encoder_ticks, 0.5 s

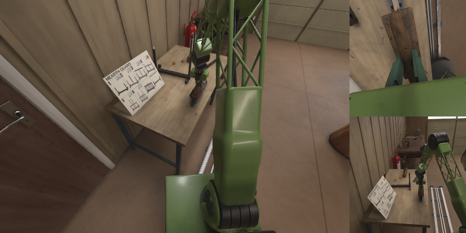R joints 0 37 114 -17 25 46, 792 -35 855, 8 -13 -99, -51 -86 7, 21. Torso joints 573. Base. Camera 15 191 1488, 62 -4 -78, -6 -100 0
2052,2470,3351,1850,2329,2568,21,573,0,0,2048

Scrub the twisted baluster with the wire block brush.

2068,2489,3304,1873,2358,2528,0,573,0,0,2048
